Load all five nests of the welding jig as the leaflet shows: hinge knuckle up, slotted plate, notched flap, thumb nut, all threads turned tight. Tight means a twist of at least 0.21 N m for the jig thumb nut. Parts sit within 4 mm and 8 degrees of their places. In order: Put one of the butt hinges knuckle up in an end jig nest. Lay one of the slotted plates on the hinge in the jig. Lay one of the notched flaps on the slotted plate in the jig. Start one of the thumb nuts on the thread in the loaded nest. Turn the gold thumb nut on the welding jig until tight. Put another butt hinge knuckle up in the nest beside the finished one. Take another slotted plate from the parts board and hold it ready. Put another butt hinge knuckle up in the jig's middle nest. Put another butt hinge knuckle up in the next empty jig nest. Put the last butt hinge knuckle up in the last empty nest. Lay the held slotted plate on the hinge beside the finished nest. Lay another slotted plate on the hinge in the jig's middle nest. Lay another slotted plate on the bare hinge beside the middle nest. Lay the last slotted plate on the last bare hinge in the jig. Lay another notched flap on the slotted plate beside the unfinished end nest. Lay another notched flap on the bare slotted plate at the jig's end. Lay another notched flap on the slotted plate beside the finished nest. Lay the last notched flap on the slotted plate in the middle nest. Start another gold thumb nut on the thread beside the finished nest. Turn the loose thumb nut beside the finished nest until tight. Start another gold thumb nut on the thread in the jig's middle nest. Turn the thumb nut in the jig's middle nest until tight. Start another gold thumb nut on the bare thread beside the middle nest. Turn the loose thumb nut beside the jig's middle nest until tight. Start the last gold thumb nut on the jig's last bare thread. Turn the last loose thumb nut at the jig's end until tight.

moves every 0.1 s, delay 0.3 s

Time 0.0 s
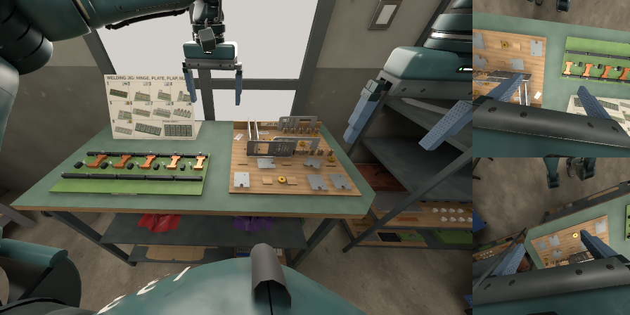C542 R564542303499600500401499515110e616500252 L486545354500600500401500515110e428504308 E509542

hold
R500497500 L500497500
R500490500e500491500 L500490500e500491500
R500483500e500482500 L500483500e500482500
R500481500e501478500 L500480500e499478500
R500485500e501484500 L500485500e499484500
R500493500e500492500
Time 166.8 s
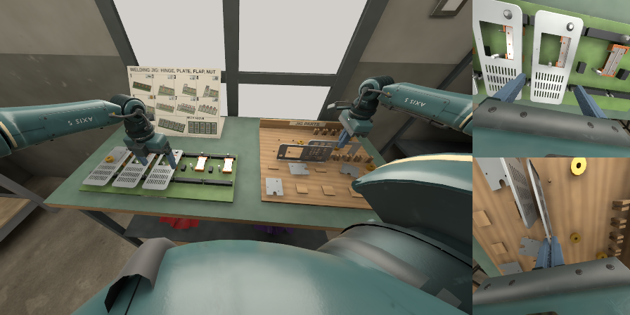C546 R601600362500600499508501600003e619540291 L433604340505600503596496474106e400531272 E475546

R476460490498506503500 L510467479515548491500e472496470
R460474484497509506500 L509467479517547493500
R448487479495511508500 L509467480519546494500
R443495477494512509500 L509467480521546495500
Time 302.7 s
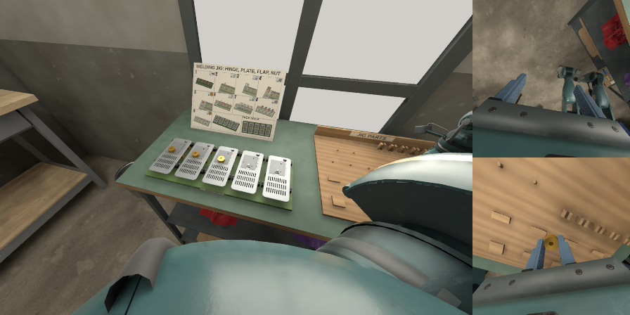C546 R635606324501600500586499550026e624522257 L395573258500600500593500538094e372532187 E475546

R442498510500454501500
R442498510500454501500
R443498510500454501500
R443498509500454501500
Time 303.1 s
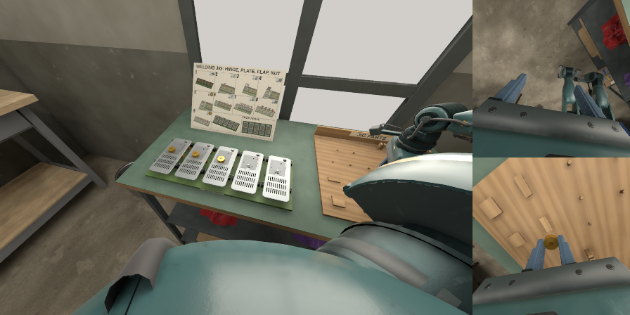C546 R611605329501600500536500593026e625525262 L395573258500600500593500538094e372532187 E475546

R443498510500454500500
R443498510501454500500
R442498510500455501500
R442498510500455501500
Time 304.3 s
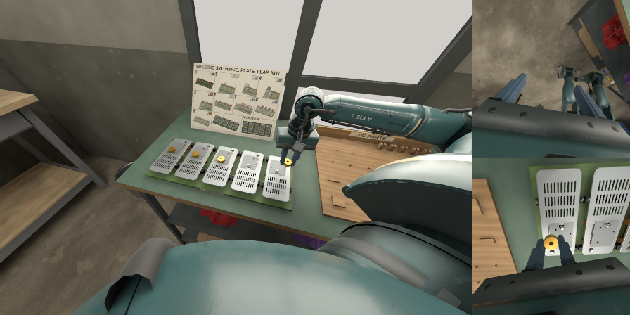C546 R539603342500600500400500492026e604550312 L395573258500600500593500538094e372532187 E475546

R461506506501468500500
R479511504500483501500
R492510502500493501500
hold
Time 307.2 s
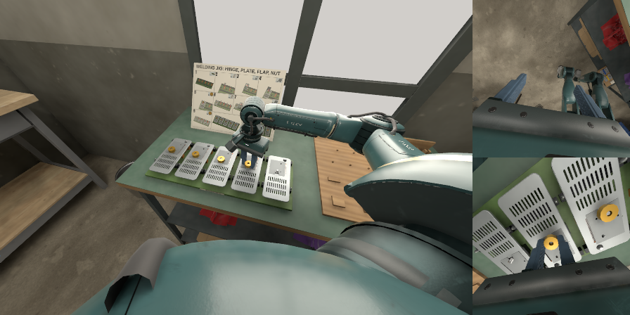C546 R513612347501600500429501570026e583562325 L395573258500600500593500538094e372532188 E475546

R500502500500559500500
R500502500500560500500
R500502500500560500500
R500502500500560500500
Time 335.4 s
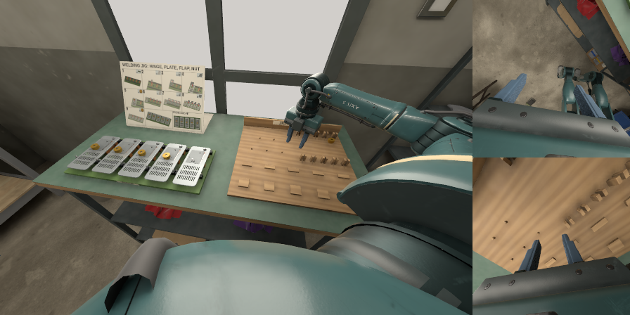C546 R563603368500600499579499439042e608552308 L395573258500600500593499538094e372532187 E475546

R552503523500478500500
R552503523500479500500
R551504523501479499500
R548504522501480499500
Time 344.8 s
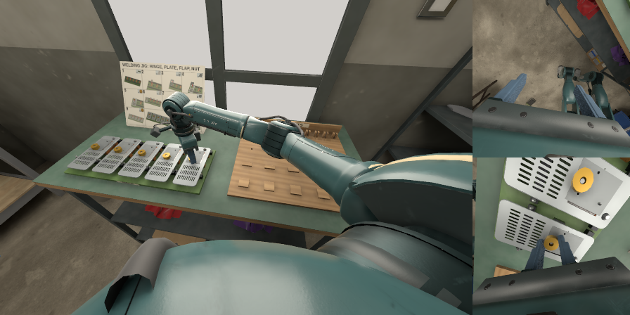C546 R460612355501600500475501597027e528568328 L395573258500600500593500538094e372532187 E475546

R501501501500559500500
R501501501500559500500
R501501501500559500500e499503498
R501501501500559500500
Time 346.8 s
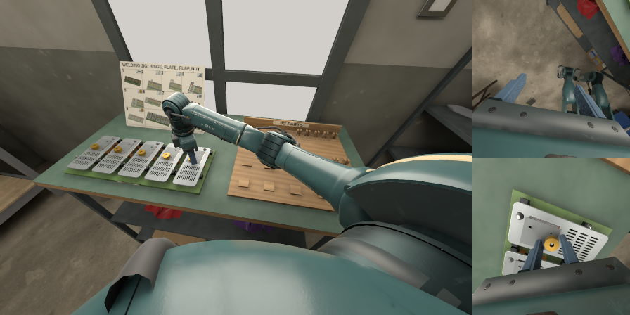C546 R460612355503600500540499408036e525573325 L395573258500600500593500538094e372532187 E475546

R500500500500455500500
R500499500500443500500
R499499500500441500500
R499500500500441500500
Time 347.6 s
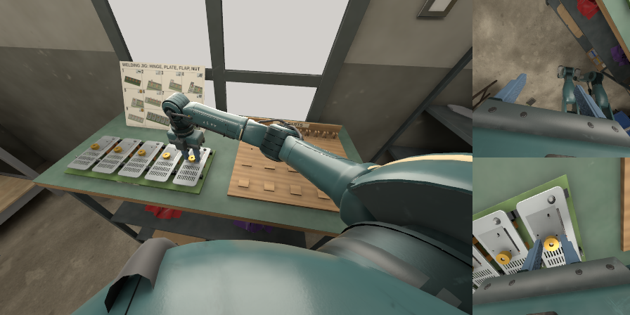C546 R460612355501600501600499492036e528568328 L395573258500600500593500538094e372532187 E475546

R500500500500441500500e502496502
R500500500500441499500
R500501499500441499500
R500500500500441500500
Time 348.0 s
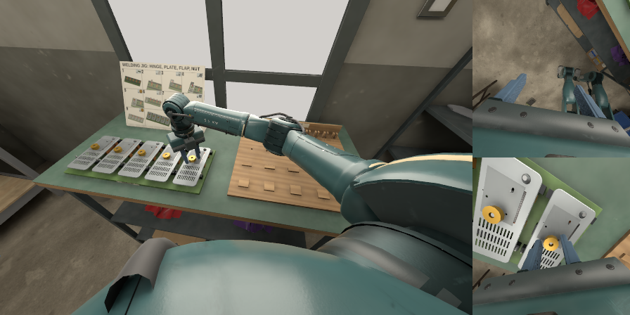C546 R460612355500600501572499570036e529565330 L395573258500600500593500538094e372532187 E475546

R500500500499441500500
R500500500500441499500
R500500500500441500500
R500500500500441500500
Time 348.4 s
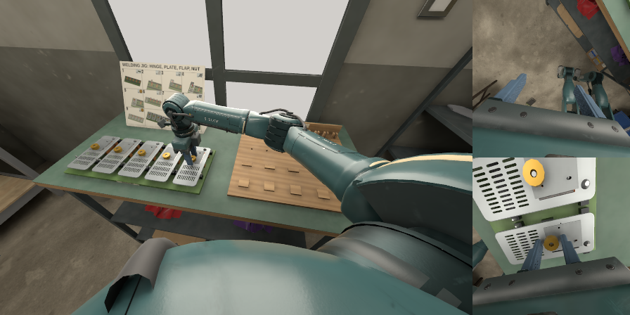C546 R460612355500600500495500600036e530562331 L395573258500600500593500538094e372532187 E475546

R501500500500442500500
R500499500500442500500e499497501
R500500500500441499500
R500500500500441499500
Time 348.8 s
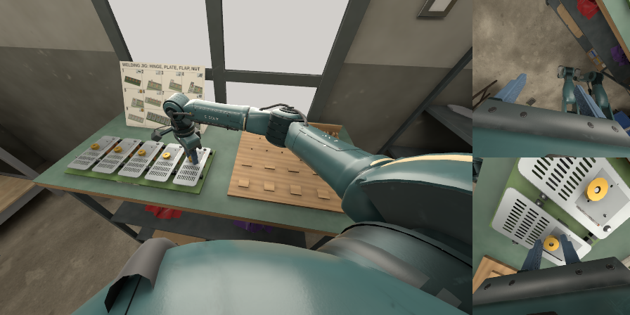C546 R460612355501600500422501562036e530559331 L395573258500600500593500538094e372532187 E475546

R500500500500441500500
R500500500500441500500
R500500500500445500500
R500500500500465500500
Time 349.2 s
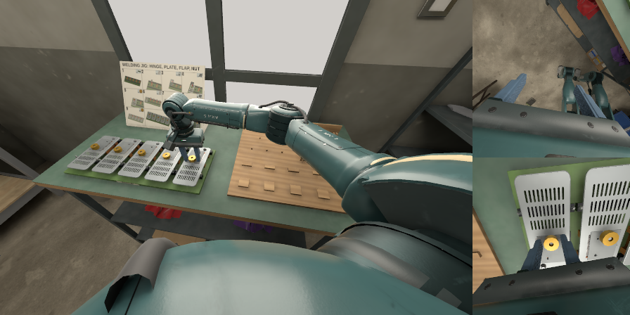C546 R460612355502600500402501482036e530557332 L395573258500600500593500538094e372532187 E475546

R500500500500486500500
hold
hold
R500500500500500500478
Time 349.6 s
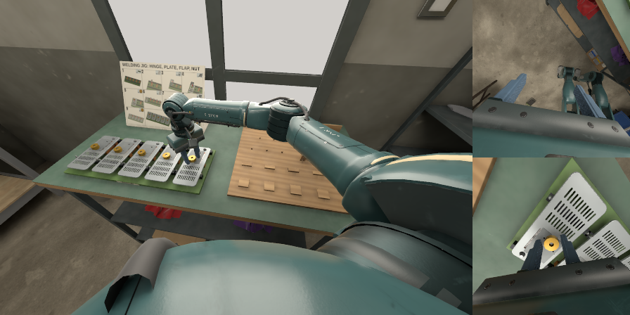C546 R460612355501600500431501428036e530556332 L395573258500600500593500538094e372532187 E475546

hold
hold
hold
R500500500500504500500
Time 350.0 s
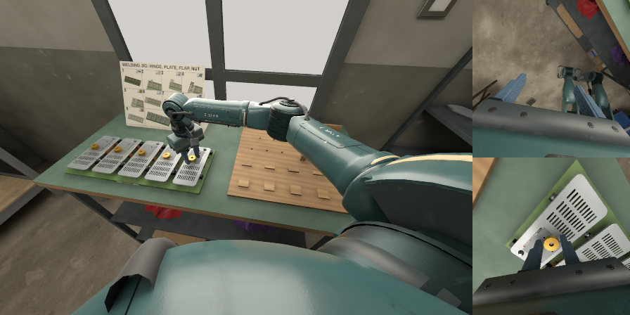C546 R460612355501600500432501427026e530556332 L395573258500600500593500538094e372532187 E475546

R500500500500524500500
R500500500500546500500
R500500500500557500500
R500500500500559500500e500508498
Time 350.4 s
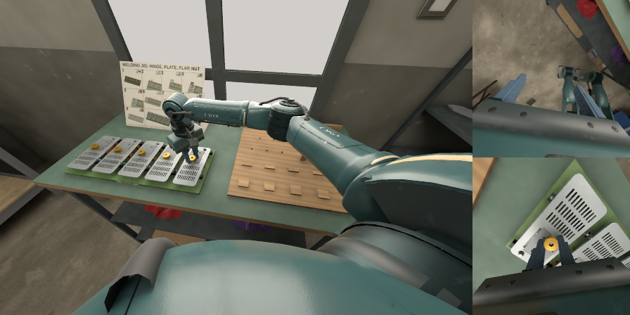C546 R460612355501600500423501437025e530556332 L395573258500600500593500538094e372532187 E475546

R500500500500560500500
R500500500500560500500
R500500500500559500500
R500500500500559500500
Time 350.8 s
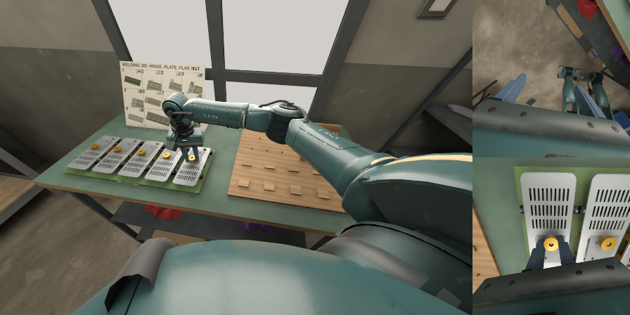C546 R460612355501600500401501515025e530558331 L395573258500600500593500538094e372532187 E475546

R500500500500559500500
R500500500501560500500
R500500500501560500500
R500500500500559501500e500509497
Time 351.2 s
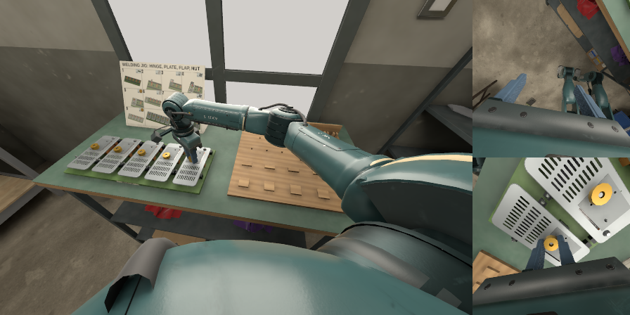C546 R460612355502600500447501585025e529560331 L395573258500600500593500538094e372532187 E475546

R500500500501559501500
R500500500501560500500
R500500500500560500500
R500499500500559500500
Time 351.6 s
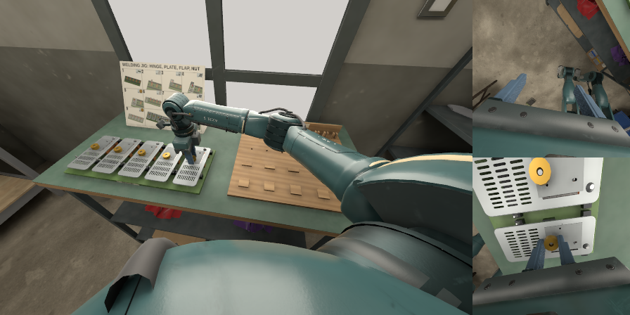C546 R460613355501600500529500596025e529564330 L395573258500600500593500538094e372532187 E475546

R500499500500559500500
R500499500500560500500
R500499500500560500500
R500499500500559500500e497510495
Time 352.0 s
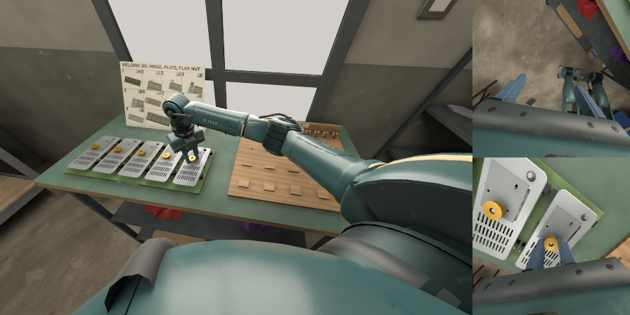C546 R460613355501600500591499541025e528566329 L395573258500600500593500538094e372532187 E475546

R500499501500559500500
R500499501500556500500
R500499501500536500500
R500499501500514500500
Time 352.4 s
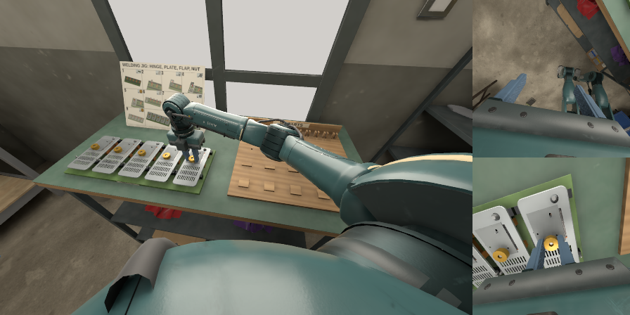C546 R460613355501600500591499458025e527570327 L395573258500600500593500538094e372532187 E475546

hold
hold
R500499501500499500511
hold
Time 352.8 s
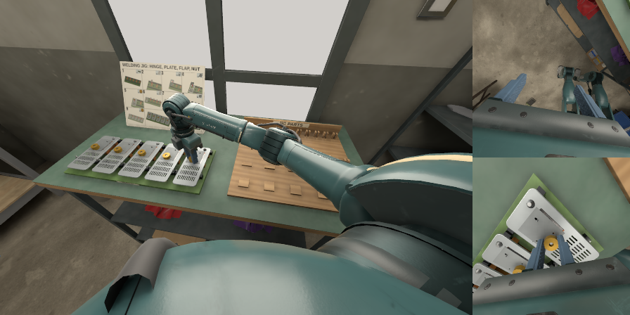C546 R460613355502600500572499431025e527571326 L395573258500600500593500538094e372532187 E475546

hold
R500500499500500500500
R500500499500496500500
R501501500500476500500
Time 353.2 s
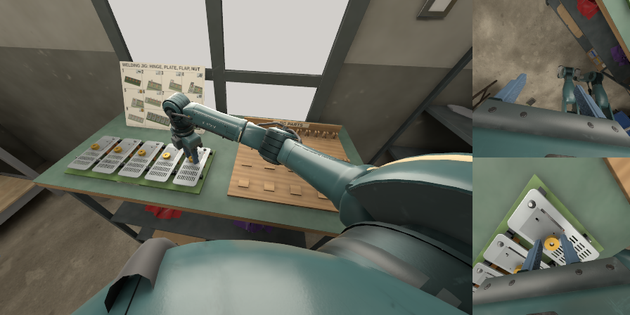C546 R460613355501600500573499431036e527571326 L395573258500600500593500538094e372532187 E475546

R500501500500454500500
R500500500500443500500
R500500500500441500500
R500500500500441500500
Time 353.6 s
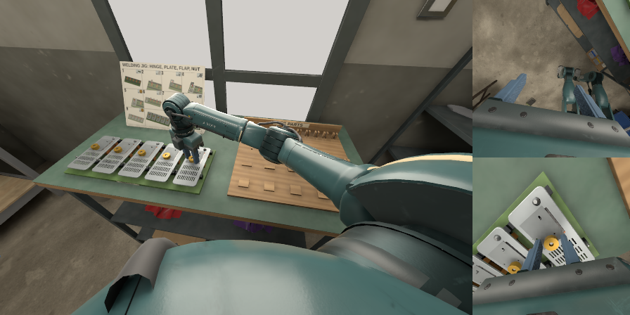C546 R460613355501600500591499459036e527569327 L395573258500600500593500538094e372532187 E475546

R500500500500441500500e502494503
R500500500500441500500
R500500500500440500500
R500499500500440500500
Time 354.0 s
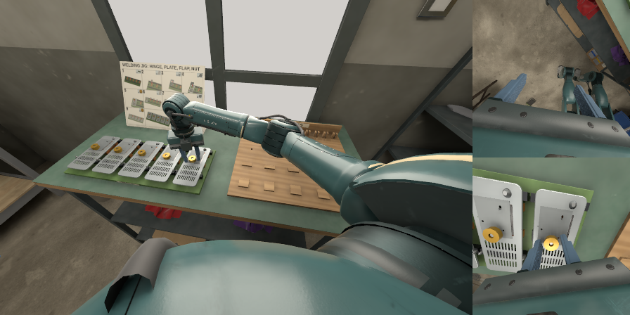C546 R460613355501600500591499541036e528566329 L395573258500600500593500538094e372532187 E475546

R500500500500441500500
R500500500500441500500
R500501499500441500500e501498501
R500500500500440500500
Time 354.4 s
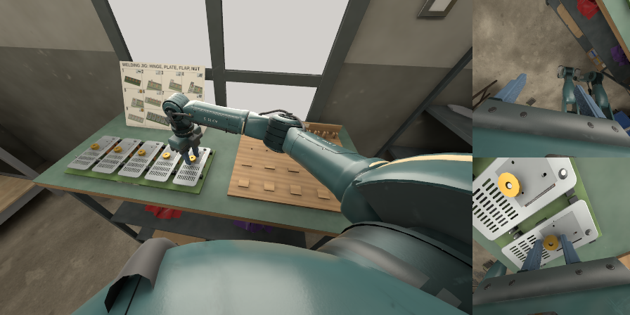C546 R460612355501600500529499596036e529563330 L395573258500600500593500538094e372532187 E475546

R500500500500440500500
R500499501500441500500
R500500500500441499500
R500500500500441499500
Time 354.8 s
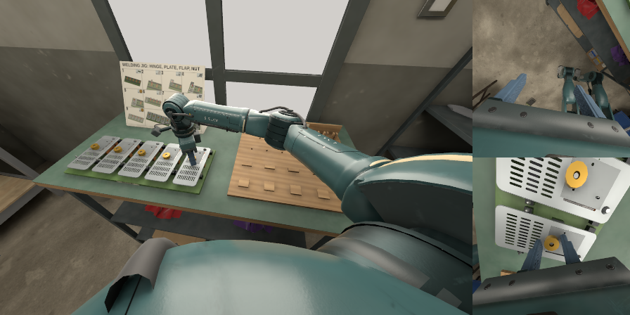C546 R460613355501600500446500584036e530561331 L395573258500600500593500538094e372532187 E475546

R500500500500441500500
R501500500499441500500
R501500500500440500500
R499500500500440500500
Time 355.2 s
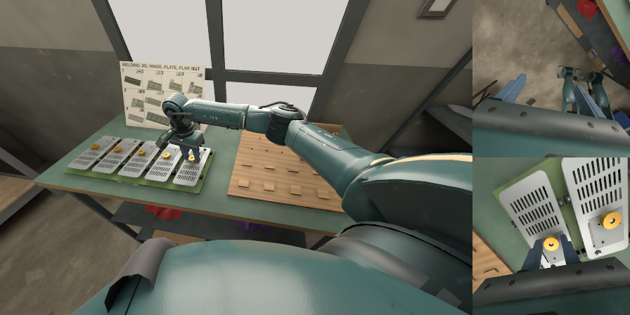C546 R460613355501600500401501515036e530558332 L395573258500600500593500538094e372532187 E475546

R500500500500444499500
R500500499500465499500
R500500499500486500500
hold
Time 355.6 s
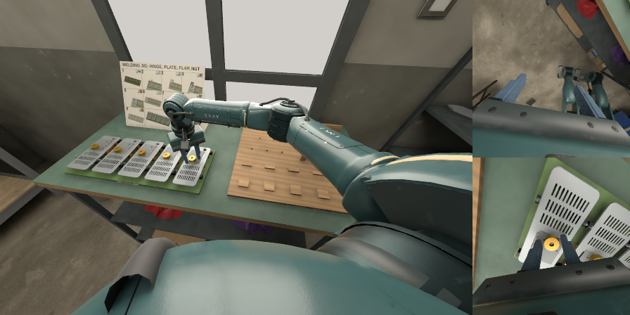C546 R460613355501600500423501436036e530556332 L395573258500600500593500538094e372532187 E475546

hold
R500500500500501500477
hold
hold
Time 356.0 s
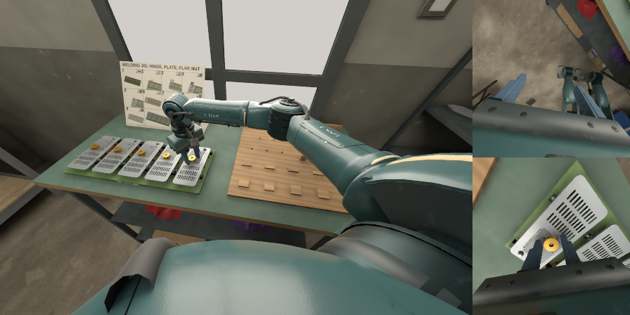C546 R460613355501600500432501427036e530556332 L395573258500600500593500538094e372532187 E475546

hold
R500500500500504500500
R500500500500524500500e499505499
R500500501500545500500
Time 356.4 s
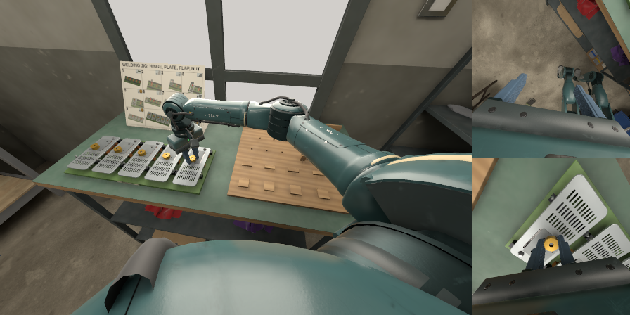C546 R460613355501600500431501427025e530556332 L395573258500600500593500538094e372532187 E475546

R500500501500557500500
R500500501500559500500
R500500501500560500500
R500500501500560500500
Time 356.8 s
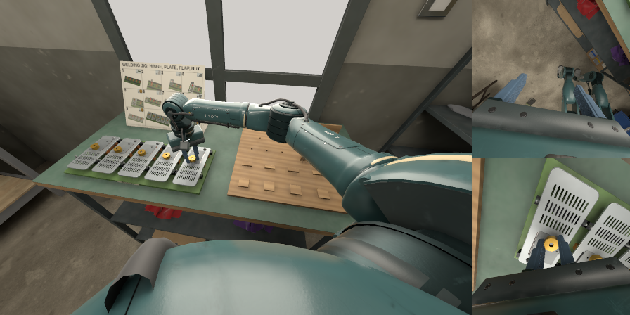C546 R460613355501600500404501473025e530557332 L395573258500600500593500538094e372532187 E475546

R500500501500559501500
R501500501500559501500
R501500501501560500500e500508498
R501500501501560500500
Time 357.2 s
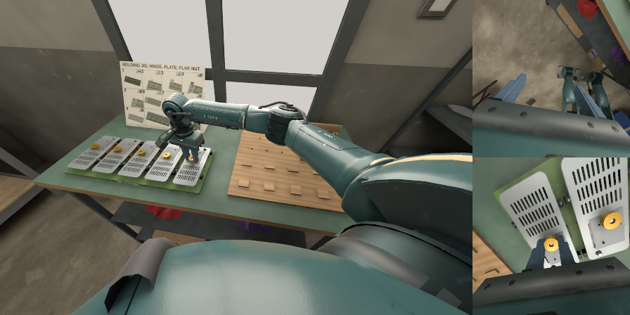C546 R460613355501600500416501555025e530559331 L395573258500600500593500538094e372532187 E475546

R501500501500559500500
R501500500500559500500
R501500500500560500500
R501500500500560500500
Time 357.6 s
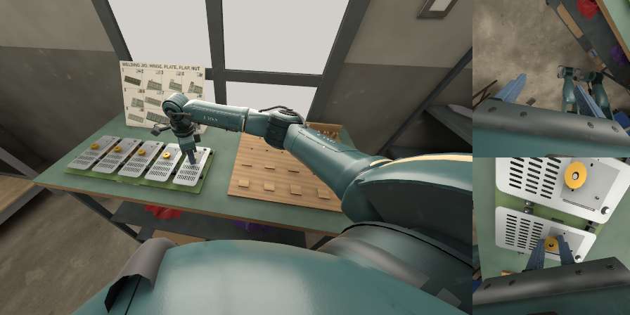C546 R460613355501600500486501599025e529562330 L395573258500600500593500538094e372532187 E475546

R501500500500559500500
R501500500500559500500e499509496
R501499500500560500500
R501499500500560500500
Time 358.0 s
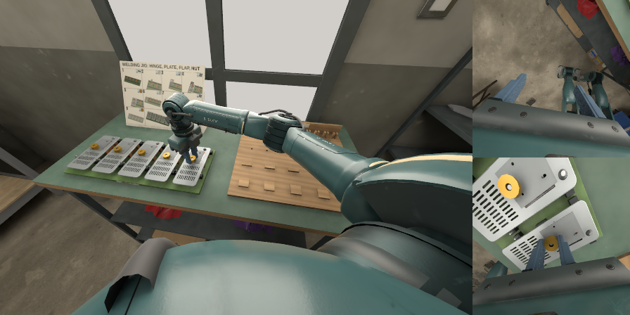C546 R460613355501600500566500575025e529564330 L395573258500600500593500538094e372532187 E475546

R501499500500559500500
R501499500500559500500
R500499500500559500500
R500499500500556500500
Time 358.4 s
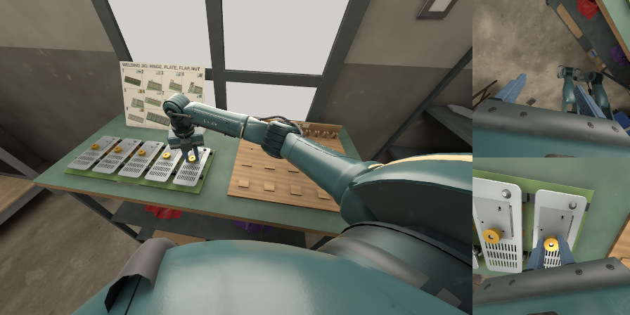C546 R460613355501600500600499499025e528568328 L395573258500600500593500538094e372532187 E475546

R500499500500536500500
R500499500500514500500
hold
hold
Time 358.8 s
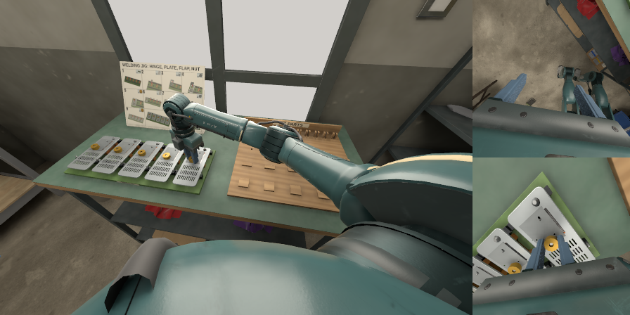C546 R460613355501600500574499433025e527570327 L395573258500600500593500538094e372532187 E475546

hold
hold
hold
R499498500
hold
hold
R500498500500500500511
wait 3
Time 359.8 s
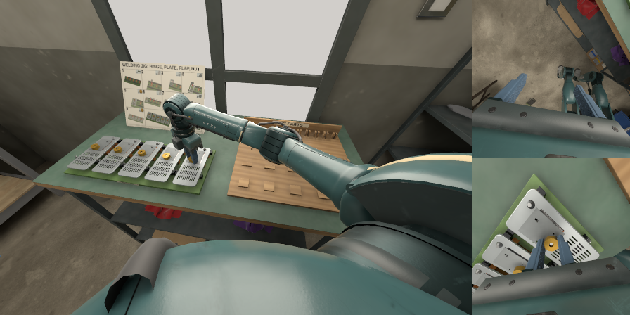C546 R460613355501600500573499431030e527570327 L395573258500600500593500538094e372532187 E475546

R500501499500487500500
R500500499500464500500e501499501
R500500500500448500500
R500500500500442500500
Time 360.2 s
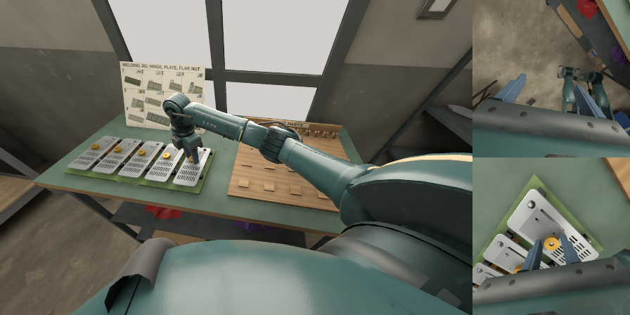C546 R460613355501600500577499436036e527570327 L395573258500600500593500538094e372532187 E475546

R500500500501440500500
R500500500501440500500
R500500500500441500500
R500501500500441499500
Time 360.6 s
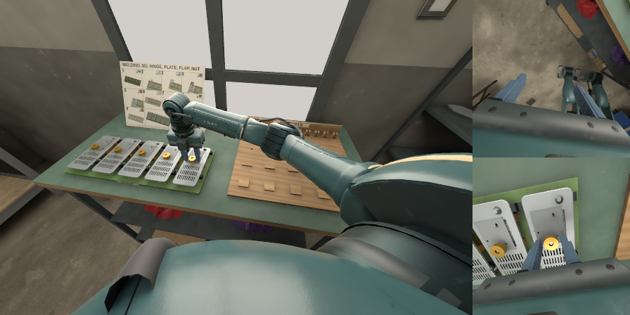C546 R460613355501600500599499510036e528567328 L395573258500600500593500538094e372532187 E475546

R500500500500441500500
R500500500500441500500
R500500500500440500500
R500500500500440499500e500496501
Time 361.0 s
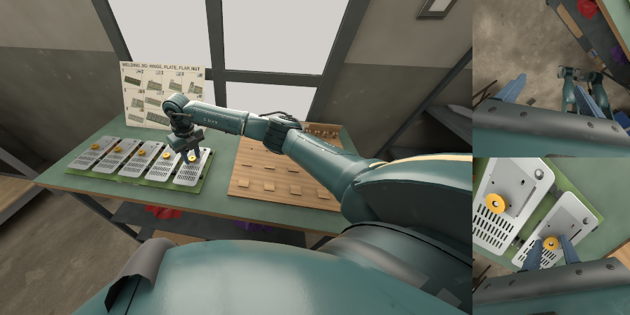C546 R460613355501600500557499582036e529564330 L395573258500600500593500538094e372532187 E475546

R500500500500441500500
R500500500500441500500
R500500500500441500500
R500500500500441499500
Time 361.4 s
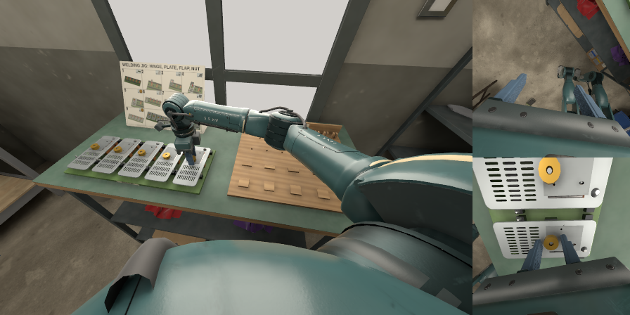C546 R460613355501600500476500597036e530561331 L395573258500600500593500538094e372532187 E475546

R500500500500441499500
R500500500500440500500
R500500500499440500500
R500500500500441500500
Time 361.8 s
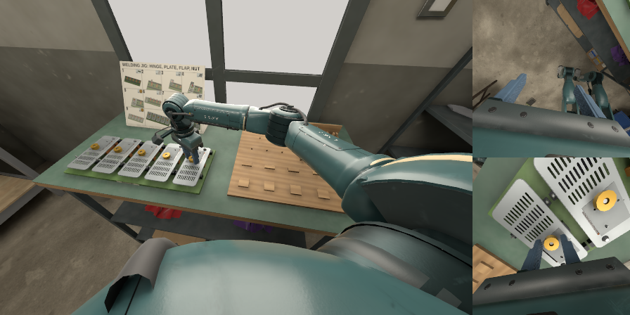C546 R460612355501600501411501545036e530559331 L395573258500600500593500538094e372532187 E475546

R500500500500441500500e501500500
R501500500500440499500
R500500500500453499500
R499500500500476500500
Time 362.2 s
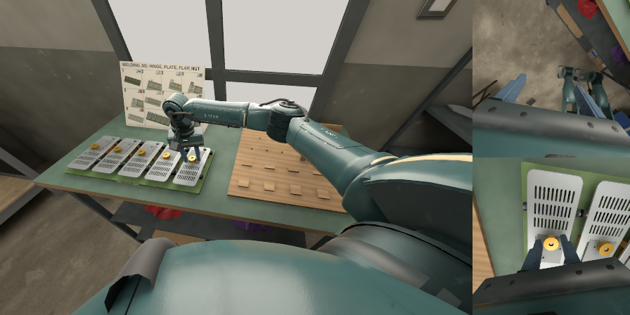C546 R460612355501600500407501462036e530557332 L395573258500600500593500538094e372532187 E475546

hold
hold
hold
hold
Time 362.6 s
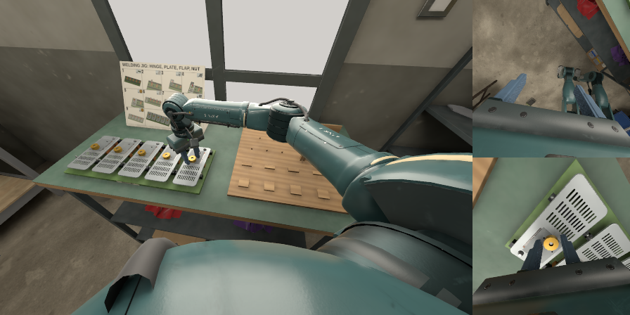C546 R460613355501600500432501427036e530557332 L395573258500600500593500538094e372532187 E475546

hold
hold
hold
R500501500500500500477
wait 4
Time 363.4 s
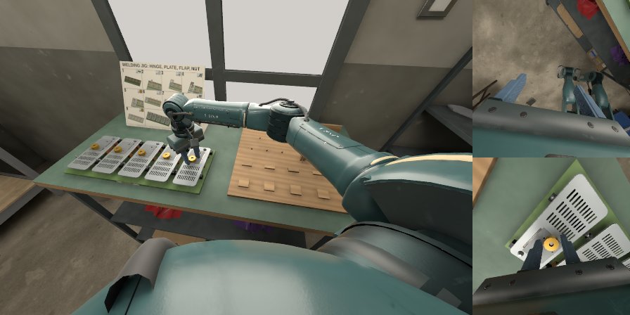C546 R460613355501600500431501427036e530557332 L395573258500600500593500538094e372532187 E475546

hold
hold
hold
R500499500500513500500
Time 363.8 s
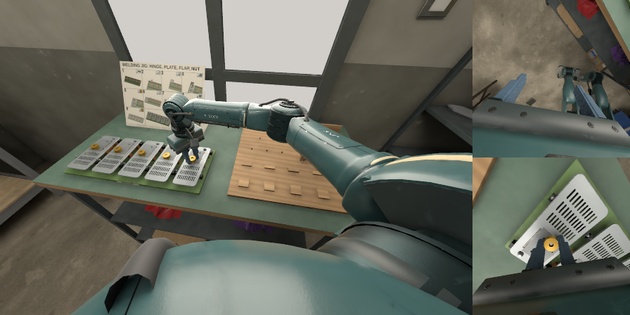C546 R460613355501600500431501427025e530557332 L395573258500600500593500538094e372532187 E475546

R500499500500536500500
R500499500500553500500
R500499500500559500500
R500499500500559500500
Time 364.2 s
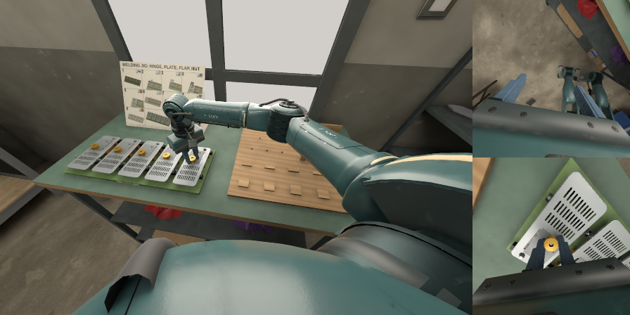C546 R460613355501600500417501445025e530557332 L395573258500600500593500538094e372532187 E475546

R500499500500559500500
R500499500500560500500
R501499500500560500500
R501499500500560500500
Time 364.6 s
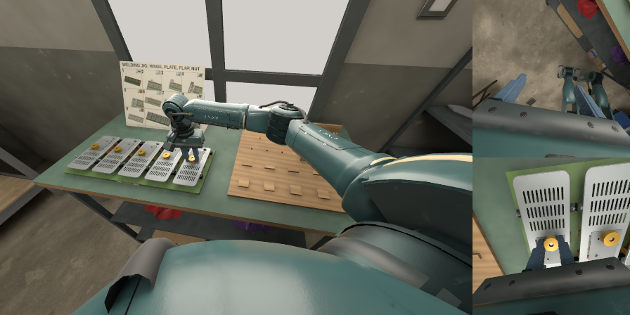C546 R460613355501600500403501526025e530559331 L395573258500600500593500538094e372532187 E475546

R501499500500560500500
R501499500501560500500e500510497
R501499500501560500500
R501499500500560500500
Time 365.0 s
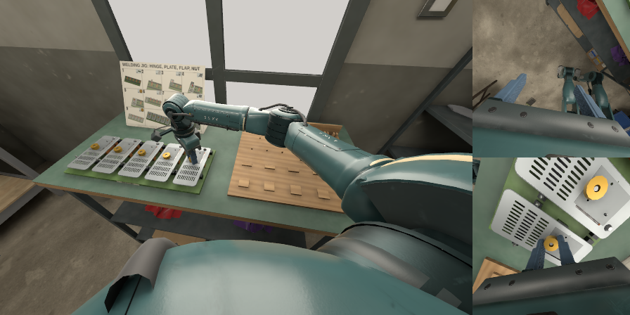C546 R460613355501600500457501590025e530560331 L395573258500600500593500538094e372532187 E475546

R501499500500560500500
R501499500500559500500
R501499500501559500500
R501499500501560500500
